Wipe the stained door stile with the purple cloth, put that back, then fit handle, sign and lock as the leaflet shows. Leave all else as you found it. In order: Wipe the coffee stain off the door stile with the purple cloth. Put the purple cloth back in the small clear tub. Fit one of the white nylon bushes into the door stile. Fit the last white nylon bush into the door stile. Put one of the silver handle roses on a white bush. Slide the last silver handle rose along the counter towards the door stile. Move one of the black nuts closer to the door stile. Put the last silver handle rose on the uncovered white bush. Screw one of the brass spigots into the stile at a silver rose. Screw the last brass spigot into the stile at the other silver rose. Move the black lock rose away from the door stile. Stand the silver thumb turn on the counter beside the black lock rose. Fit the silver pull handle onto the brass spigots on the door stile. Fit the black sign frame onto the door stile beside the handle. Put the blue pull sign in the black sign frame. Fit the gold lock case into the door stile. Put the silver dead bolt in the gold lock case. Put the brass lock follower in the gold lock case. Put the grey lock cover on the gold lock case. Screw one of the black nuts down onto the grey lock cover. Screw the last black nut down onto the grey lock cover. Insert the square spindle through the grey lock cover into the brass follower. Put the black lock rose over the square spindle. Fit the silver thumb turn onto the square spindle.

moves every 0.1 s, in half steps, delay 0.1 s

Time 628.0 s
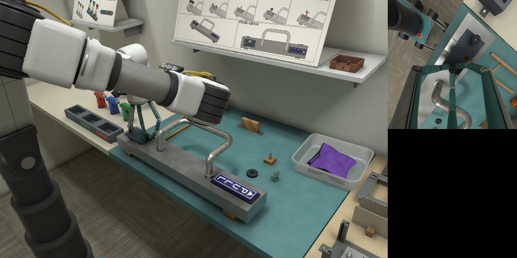C531 R447643481499600500570501571015t500487698i513507699m488507699e499575406

R496496502502640499500e471548484
R496496502502632499500
R498496501500596500500
hold
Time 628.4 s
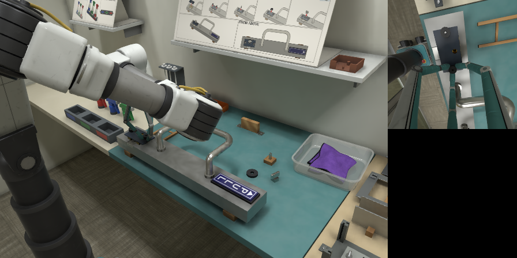C531 R447643481500600500600500501015t500487698i513507699m488507699e493584403

hold
hold
R498496501
hold
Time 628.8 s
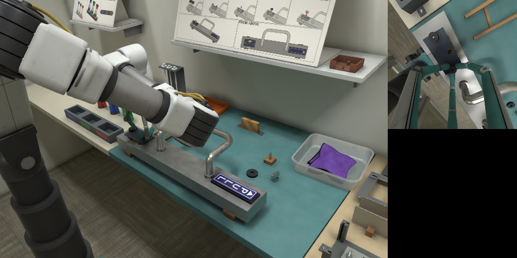C531 R447643481500600500598500478016t500487698i513507699m488507699e492586403

Rt500507498i490495496m510495497
Rt500499500i500500501m501500500
Ri501500500m499500500
Rt500499500i501501500m499501500
Rt500499499i502501499m499501499
Rt500498500i502502500m499501500
Rt500494500i504503500m496502500
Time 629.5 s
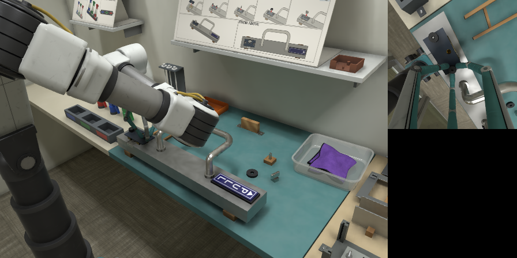C531 R447643481500600500598500478021t500484699i515508699m485509699e492586403

Rt500494501i504502500
Rm497502500
hold
R497498499500478500500
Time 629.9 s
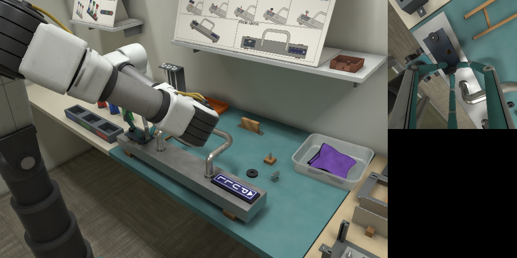C531 R447643481500600500598500478031t500478699i519511699m481511699e492586403

R497498499502436499500m499500500
R497498499502396499500
R497498499502372499500e535448510
R497498499499362498500
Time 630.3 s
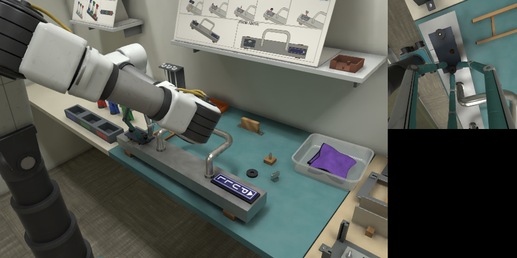C531 R447643481500600501600500506032t500478699i519511699m480511699e494583403

R498498501499360498500
R497498499498360501500
R497498499498362501500
R497498499500362500500e526448511
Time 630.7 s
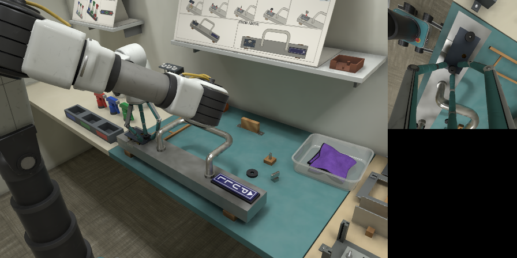C531 R447643481500600500559500581032t500478699i519511699m480511699e500573407

R497498499500360500500
R497498499500360500500
R498498501500360500500
R498498501500360500500
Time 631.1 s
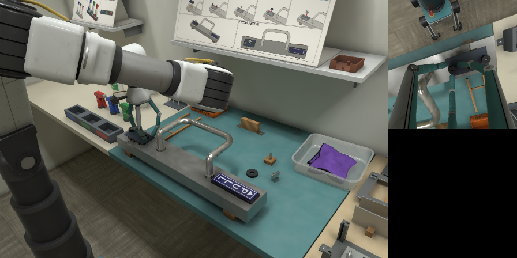C531 R447643481500600500484500599032t500478699i519511699m480511699e503565409

R497498499500360500500
R497498499500360500500e515450515
R497498499500360500500
R497498499499360498500
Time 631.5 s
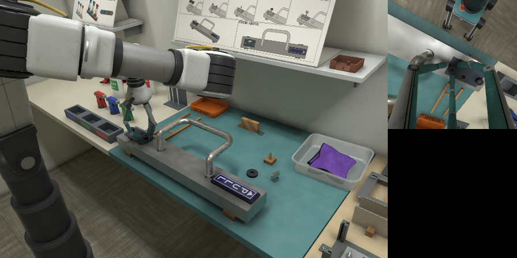C531 R447643481500600500418500558032t500478699i519511699m480511699e505557412

R497498499499360498500
R497498499500360500500
R497498499500360500500
R498498501500360500500
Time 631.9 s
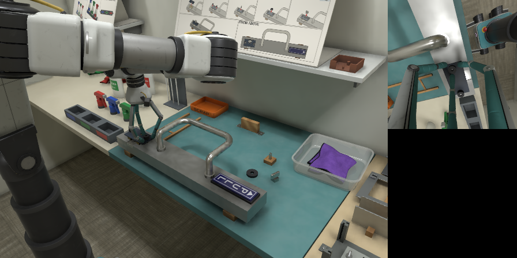C531 R447643481500600500400500492032t500478699i519511699m480511699e506552414

R497498499500360500500e504454516
R497498499500360500500
R498496501500362500500
R498498501500362500500
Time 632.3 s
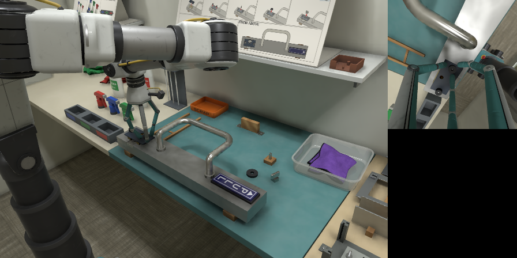C531 R447643481500600500436500423032t500478699i519511699m480511699e507545416

R497498499500360500500
R497498499500360500500
R497498499500360500500
R497498499500384500500
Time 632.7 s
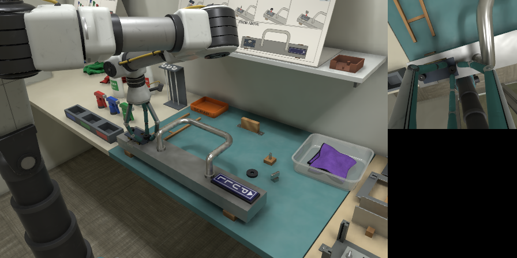C531 R447643481500600500509500400032t500478699i519511699m480511699e507539419

R498498501500426500500
R497498499
hold
hold
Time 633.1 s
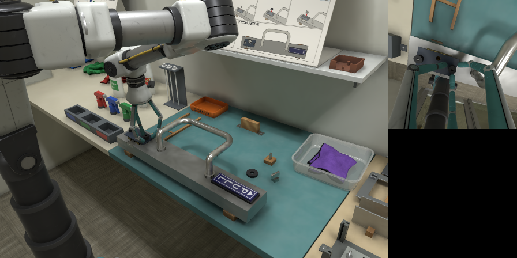C531 R447643481500600500557500418032t500478699i519511699m480511699e506535421

hold
Rt500502500i498500500m502499500
Rt500504500i494497500m507496500
Rt500504500i497498500m504498500
Rt500504500i497498500m504498500
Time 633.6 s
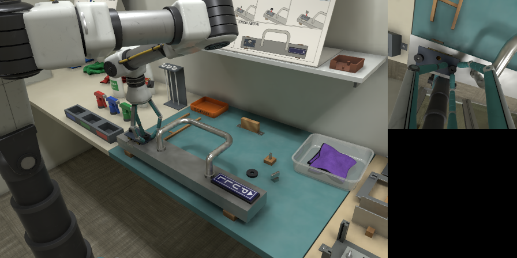C531 R447643481500600500558500418027t500480699i517510699m483510699e506535421

Rt500504500i497498500m503498500
Rt500504500
Rt500502499i498499499m503498499
Rt500507497i491495496m510495496
